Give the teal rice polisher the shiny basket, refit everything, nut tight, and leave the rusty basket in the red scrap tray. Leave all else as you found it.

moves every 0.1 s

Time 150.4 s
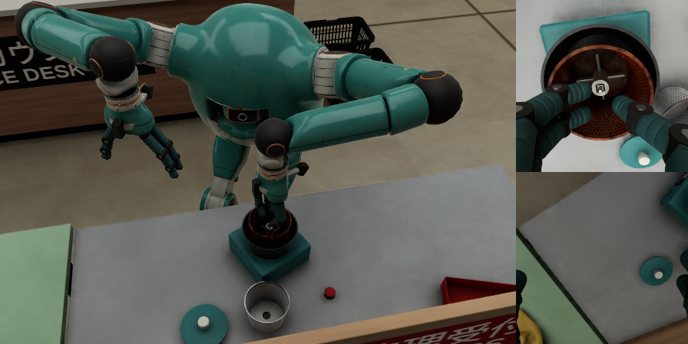C548 R444667407500600500597500474126t500425646i512574647m488574647e392626459 L509710403500600500544500410017t500517646i512483646m488484646e581636416

L500520499
L501515500t500495500i500504500m500503500
L500510500m500504500
L500507500t500495500i500505500m500504500
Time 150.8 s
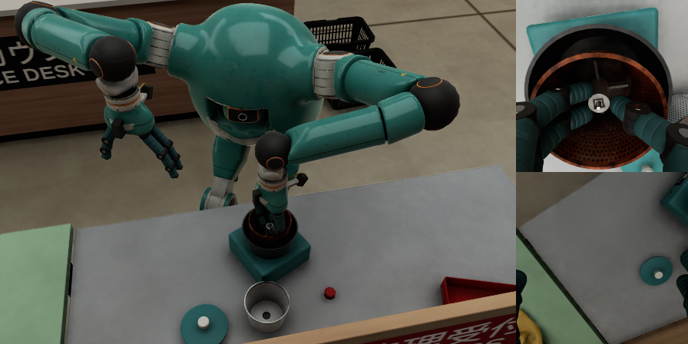C548 R444667407500600500597500474126t500425646i512574647m488574647e392626459 L509717403500600500544500410012t500514646i512486647m488486646e580638415

L500504500t500499500i500499500m500505500
Lt500497499i500502500m500501500
Lt500492496i500505498m500504498
Lt500487494i500509496m500507496
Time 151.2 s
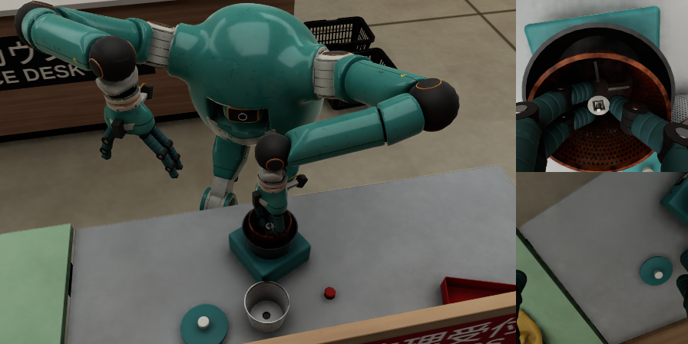C548 R443667407500600500597500474126t500425646i512574647m488574647e392626459 L509717403500600500544500410010t500513646i512486647m488487647e580638414

Lt500487494i500510496m500509496
L500501500i500510496m500508497
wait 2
L500489500
L500476500
